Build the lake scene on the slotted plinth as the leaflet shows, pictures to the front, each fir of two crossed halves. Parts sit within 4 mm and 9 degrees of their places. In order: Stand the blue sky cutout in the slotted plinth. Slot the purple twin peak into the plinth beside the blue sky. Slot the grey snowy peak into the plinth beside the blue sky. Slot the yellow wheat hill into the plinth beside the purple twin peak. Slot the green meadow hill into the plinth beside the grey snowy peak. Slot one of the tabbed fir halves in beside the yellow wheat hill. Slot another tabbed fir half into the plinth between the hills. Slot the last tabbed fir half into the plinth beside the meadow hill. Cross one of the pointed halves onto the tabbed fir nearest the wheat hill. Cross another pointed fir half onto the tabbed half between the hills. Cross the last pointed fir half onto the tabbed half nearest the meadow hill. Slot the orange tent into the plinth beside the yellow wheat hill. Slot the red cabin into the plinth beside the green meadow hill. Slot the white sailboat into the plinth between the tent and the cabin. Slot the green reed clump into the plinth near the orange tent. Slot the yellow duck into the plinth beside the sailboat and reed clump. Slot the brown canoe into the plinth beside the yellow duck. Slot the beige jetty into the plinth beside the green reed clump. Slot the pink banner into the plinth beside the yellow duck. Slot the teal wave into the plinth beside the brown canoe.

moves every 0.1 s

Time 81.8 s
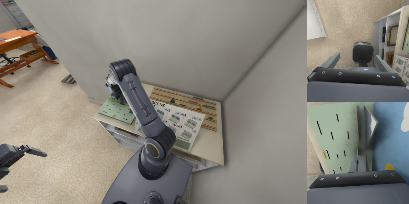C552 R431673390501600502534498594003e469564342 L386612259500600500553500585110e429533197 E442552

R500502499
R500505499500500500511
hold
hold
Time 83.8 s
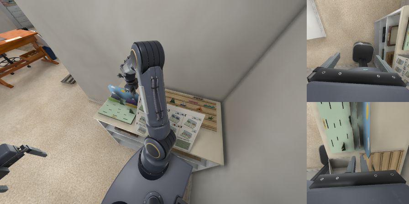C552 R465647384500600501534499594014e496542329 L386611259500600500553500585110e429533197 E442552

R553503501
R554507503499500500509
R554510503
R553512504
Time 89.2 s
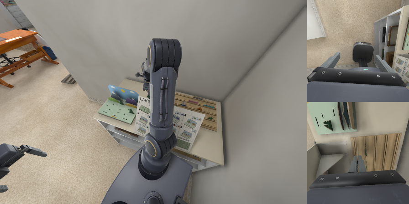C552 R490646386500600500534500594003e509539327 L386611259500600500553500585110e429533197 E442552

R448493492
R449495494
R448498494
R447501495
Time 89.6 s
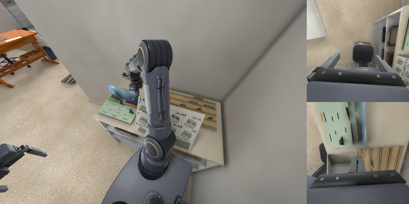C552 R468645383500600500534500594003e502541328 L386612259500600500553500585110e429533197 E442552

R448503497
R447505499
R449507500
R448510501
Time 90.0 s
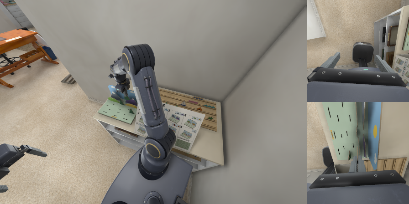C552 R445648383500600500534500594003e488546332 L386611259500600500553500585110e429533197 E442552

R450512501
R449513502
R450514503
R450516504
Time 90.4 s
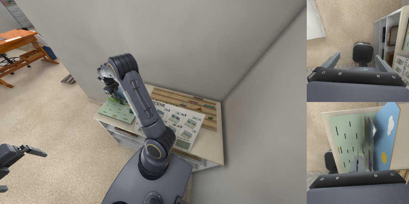C552 R423654385500600499534500594003e473555335 L386611259500600500553500585110e429533197 E442552

R451517505501500501500
R455517505
R459517504
R466516503
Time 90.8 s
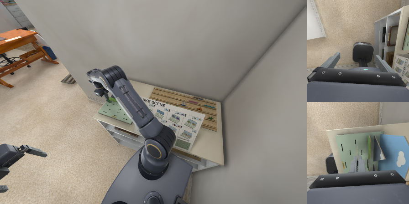C552 R404662387500600500534500594003e459570338 L386612259500600500553500585110e430533196 E442552

R473516503
R483515502
R490515501
R496512500
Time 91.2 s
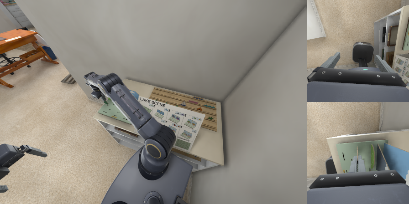C552 R397669388500600500534500594003e452581339 L386611259500600500553500585110e430533196 E442552

R499509499
R501504499
hold
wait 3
R502500499
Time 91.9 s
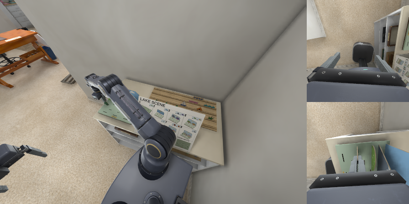C552 R397671388500600500534500594003e452582339 L386611259500600500553500585110e430533196 E442552

hold
R502501499
R501503499
R501504499
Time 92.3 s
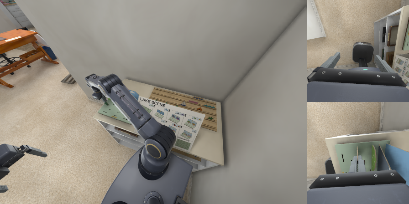C552 R397672388500600500534500594003e452582339 L386611259500600500553500585110e429533197 E442552

R501503500
hold
R501499499
hold
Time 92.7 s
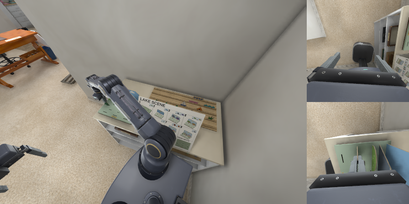C552 R397673388499600500534500594003e451583340 L386612259500600500553500585110e430533196 E442552

hold
R501502499
R501505499500500500511
R501505499
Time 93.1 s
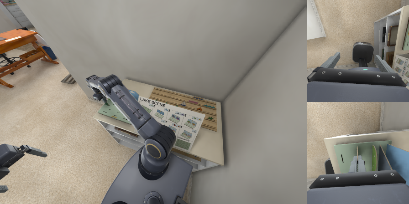C552 R397674388500600500534500594003e451583340 L386611259500600500553500585110e430533197 E442552

hold
hold
hold
hold
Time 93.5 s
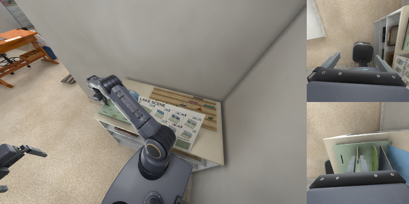C552 R397675388500600500534500594014e451584340 L386611259500600500553500585110e430533196 E442552

R500498500
R500492500
R501485499
R502474499
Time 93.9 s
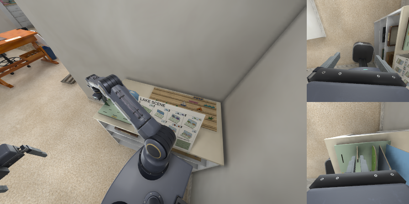C552 R397672388500600500534500594014e452582339 L386612259500600500553500585110e430533196 E442552

R505466498e509482498
R515464496e515473497
R526465495e521465495
R537470494e527462494
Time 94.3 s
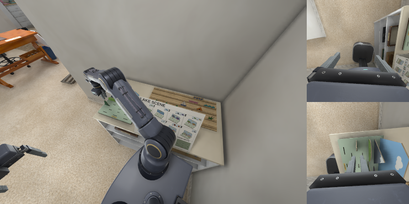C552 R403657387499600500534500594014e458570338 L386611259500600500553500585110e430533196 E442552

R546474494e533462494
R549479494
R551481495
R552484496
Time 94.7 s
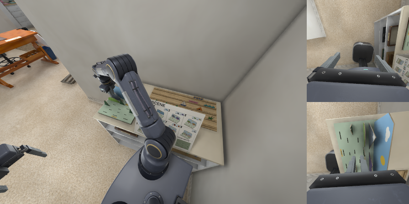C552 R423648385499600500534500594014e473554334 L386611259500600500553500585110e429533197 E442552

R553488497
R553492498
R554495498499500499509
R553499498
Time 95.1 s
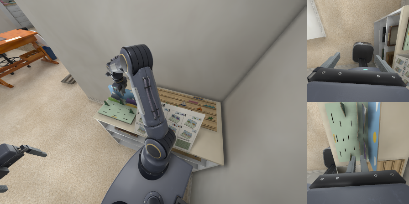C552 R446644384499600500534500594014e488545331 L386611259500600500553500585110e429533197 E442552

R554503499
R553507500
R553511499
R551514499
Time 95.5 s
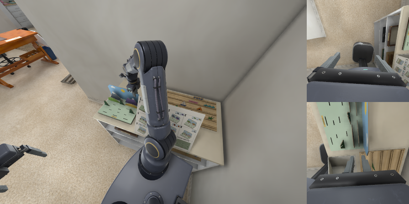C552 R469647384500600500534500594023e499542329 L386611259500600500553500585110e429533197 E442552

R550516499
R549519499
R545520499
R539519499
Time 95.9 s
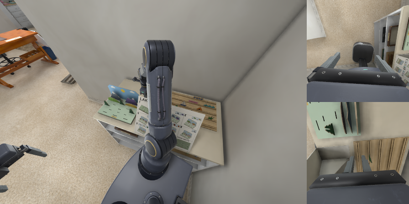C552 R489656384500600500534500594023e505542331 L386611259500600500553500585110e429533197 E442552

R534517498
R527514498
R521512499
R515508499
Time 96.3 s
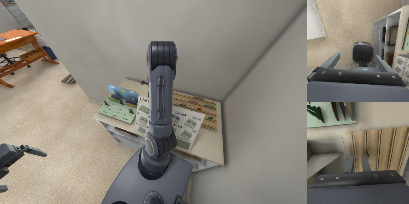C552 R501662384500600500534500594023e507544334 L386611259500600500553500585110e429533197 E442552

R509505499
R504502499
hold
hold
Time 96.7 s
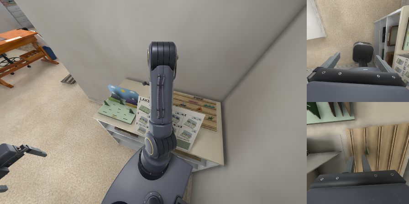C552 R504664384500600500534500594023e508545335 L386611259500600500553500585110e429533197 E442552

R503501504
R505504510
R507507516e502510514
R508509519
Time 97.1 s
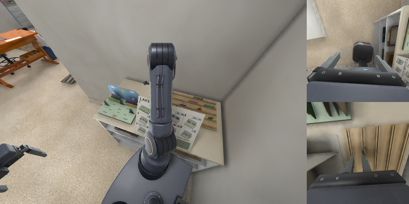C552 R505666388500600500534500594023e508547338 L386611259500600500553500585110e429533197 E442552

R508511516
R504513509
R502511503
R501507500
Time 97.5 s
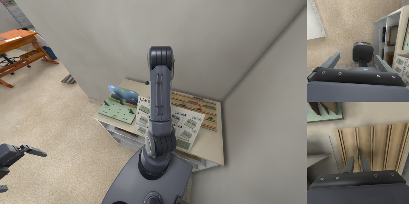C552 R507671393500600499534500594023e507552344 L386611259500600500553500585110e429533197 E442552

hold
R500501498
hold
R500499499501500500478
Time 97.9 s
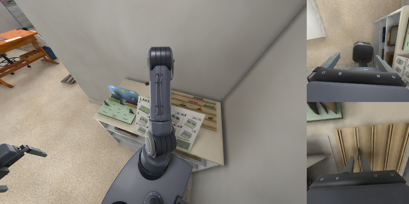C552 R507673393500600500534500594023e507553344 L386611259500600500553500585110e429533197 E442552

hold
hold
hold
hold
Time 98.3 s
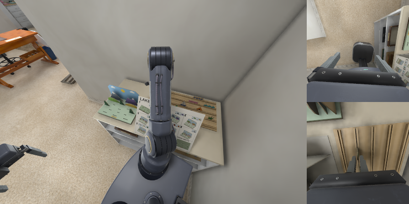C552 R507673393500600500534500594004e507552344 L386611259500600500553500585110e429533197 E442552

hold
R501495499
R501488499
R498479498500498500500
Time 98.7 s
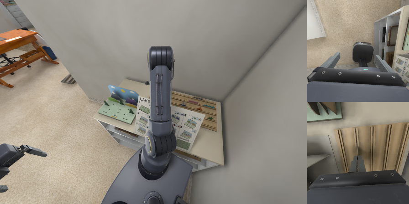C552 R507670393500600500534500594002e508551343 L386611259500600500553500585110e429533197 E442552

R494471496500495500500
R489467494500491500500
R484469492500485500500
R481474491500482500500
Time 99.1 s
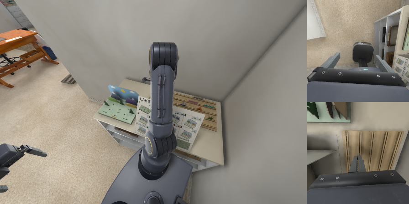C552 R503658392500600500521500598002e509545335 L386611259500600500553500585110e429533197 E442552

R480478490500481500500
R480482490499481500500
R481484490499482500500
R481485491500482500500
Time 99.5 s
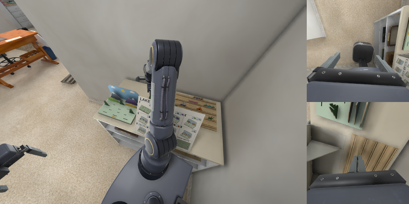C552 R494650388500600500493500600002e511541329 L386611259500600500553500585110e429533197 E442552

R480487490500481501500
R481488490500481501500
R481489490500482500500
R481489490500482500500
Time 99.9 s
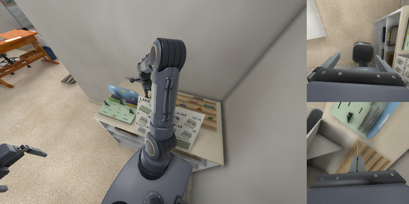C552 R486645384500600500465500594002e511539326 L386611259500600500553500585110e429533197 E442552

R480490489500481500500
R481491489500482500500
R480492489500482500500
R480493488500482500500
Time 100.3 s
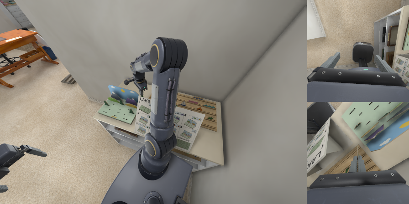C552 R477641380500600500441500581002e512538324 L386611259500600500553500585110e429533197 E442552

R478494487500481500500
R478495487500481500500
R477496486500481500500
R478499485500482501500
